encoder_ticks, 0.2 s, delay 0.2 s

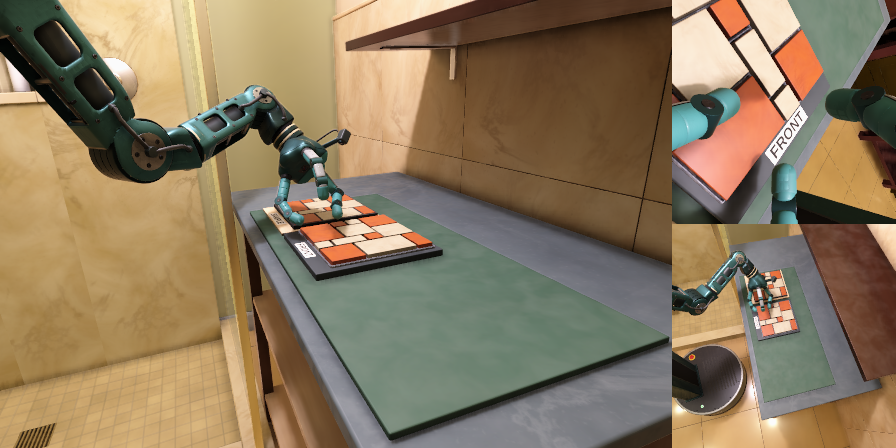R joints -28 22 85 -41 -90 162, 495 27 77, -9 -79 -60, -90 -19 39, 63, tips 0 -41 152, 34 19 153, -34 20 152. Torso joints 687. Base. Camera 212 -599 271, 43 85 -31, 89 -46 -5
1732,2301,3018,1576,1022,3889,63,0,-41,152,34,19,153,-34,20,152,687,0,0,2048

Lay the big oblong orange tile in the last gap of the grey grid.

1720,2293,3090,1574,975,3845,86,0,-54,152,47,27,153,-47,27,152,687,0,0,2048
